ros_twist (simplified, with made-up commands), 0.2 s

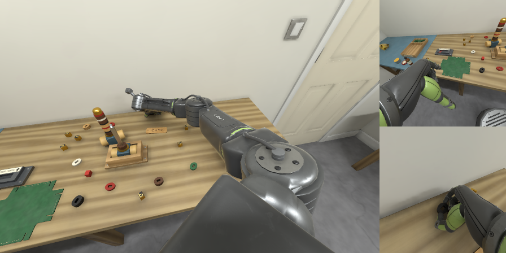R 682 -388 7, 38 3 -92, 7 -100 0, 17, tips 18 24 107, 17 68 108, 6 43 66, -10 40 59, -21 39 53. L 401 337 237, 0 -39 -92, -100 0 0, 72, tips 15 12 123, 15 -106 124, 6 -44 74, -10 -40 66, -21 -39 59. Base. Head -48 45. Camera 78 -59 554, 47 -52 -71, -74 -68 0

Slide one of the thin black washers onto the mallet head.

right_twist: {linear: {x: -0.027, y: 0.067, z: 0.140}, angular: {x: 0.02, y: -0.03, z: 0.25}}
right_gripper: {position: 0.002}
right_thumb: {thumb_x: 0.000, thumb_y: 0.000, thumb_z: 0.000}
right_index: {index_x: 0.000, index_y: 0.000, index_z: 0.000}
right_middle: {middle_x: 0.000, middle_y: 0.005, middle_z: -0.005}
right_ring: {ring_x: 0.000, ring_y: 0.005, ring_z: 0.001}
right_little: {little_x: -0.002, little_y: 0.006, little_z: -0.002}
left_twist: {linear: {x: 0.000, y: 0.000, z: 0.000}, angular: {x: 0.00, y: 0.00, z: 0.00}}
left_gripper: {position: 0.072}
left_thumb: {thumb_x: 0.000, thumb_y: 0.000, thumb_z: 0.000}
left_index: {index_x: 0.000, index_y: 0.000, index_z: 0.000}
left_middle: {middle_x: 0.000, middle_y: 0.000, middle_z: 0.000}
left_ring: {ring_x: 0.000, ring_y: 0.000, ring_z: 0.000}
left_little: {little_x: 0.000, little_y: 0.000, little_z: 0.000}
cmd_vel: {linear: {x: 0.000, y: 0.000}, angular: {z: 0.00}}
head: {pan: 0.00, tilt: 0.00}
